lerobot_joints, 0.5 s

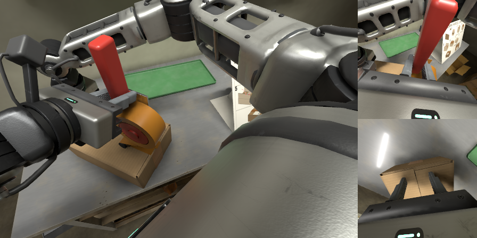R joints 89 18 -104 79 -90 70 38, 508 -52 938, 7 6 -100, 39 -92 -3, 57. L joints 67 22 -75 133 -145 57 42, 331 -125 1118, 36 -83 -43, -93 -38 -4, 22. Torso joints 475. Base. Head -43 53. Camera 94 -50 1339, 44 -41 -80, -68 -73 0
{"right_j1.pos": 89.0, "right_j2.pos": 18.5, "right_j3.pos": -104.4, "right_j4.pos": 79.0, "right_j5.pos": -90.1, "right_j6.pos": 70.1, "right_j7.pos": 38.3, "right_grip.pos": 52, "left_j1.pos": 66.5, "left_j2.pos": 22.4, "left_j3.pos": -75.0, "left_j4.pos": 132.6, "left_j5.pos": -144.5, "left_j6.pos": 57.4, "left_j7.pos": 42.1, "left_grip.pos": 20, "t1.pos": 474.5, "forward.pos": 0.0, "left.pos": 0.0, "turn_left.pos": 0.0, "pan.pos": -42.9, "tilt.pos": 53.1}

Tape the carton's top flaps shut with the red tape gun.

{"right_j1.pos": 89.4, "right_j2.pos": 26.0, "right_j3.pos": -101.2, "right_j4.pos": 84.9, "right_j5.pos": -85.2, "right_j6.pos": 70.4, "right_j7.pos": 35.6, "right_grip.pos": 0, "left_j1.pos": 66.5, "left_j2.pos": 22.5, "left_j3.pos": -75.1, "left_j4.pos": 132.1, "left_j5.pos": -144.1, "left_j6.pos": 57.4, "left_j7.pos": 42.0, "left_grip.pos": 0, "t1.pos": 474.3, "forward.pos": 0.0, "left.pos": 0.1, "turn_left.pos": 0.0, "pan.pos": -42.8, "tilt.pos": 53.0}
